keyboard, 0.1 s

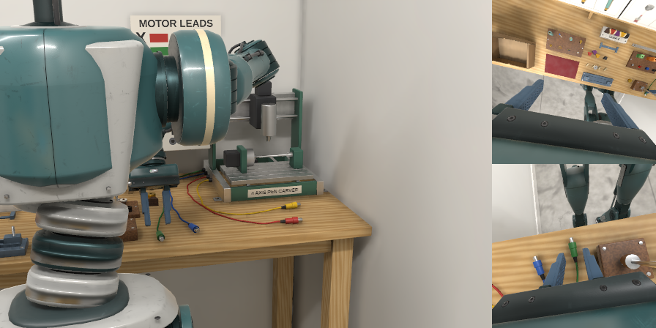R -195 461 1150, 15 87 -47, -95 0 -30, 33. L -759 93 1082, 0 100 0, 97 0 26, 110. Base. Camera 499, 0 28 96, 100 -1 0

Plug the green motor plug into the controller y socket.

R> f2 s1
